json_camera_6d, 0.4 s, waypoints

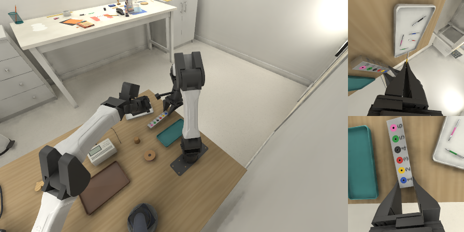R -44 -18 826, -25 82 51, -75 -50 44, 32. L -186 -41 761, 24 -8 97, -29 -96 -1, 2. Camera 1441, 0 -64 -77
{"right": {"position": [-0.044, -0.018, 0.826], "rotation": [-0.616, 0.268, -0.741, -0.746, -0.500, 0.440], "gripper": 0.032}, "left": {"position": [-0.186, -0.041, 0.761], "rotation": [-0.928, 0.274, 0.253, -0.285, -0.958, -0.009], "gripper": 0.002}}

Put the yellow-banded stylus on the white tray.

{"right": {"position": [-0.044, -0.018, 0.826], "rotation": [-0.616, 0.268, -0.740, -0.746, -0.499, 0.440], "gripper": 0.022}, "left": {"position": [-0.219, -0.035, 0.782], "rotation": [-0.985, -0.053, 0.164, 0.050, -0.998, -0.022], "gripper": 0.000}}
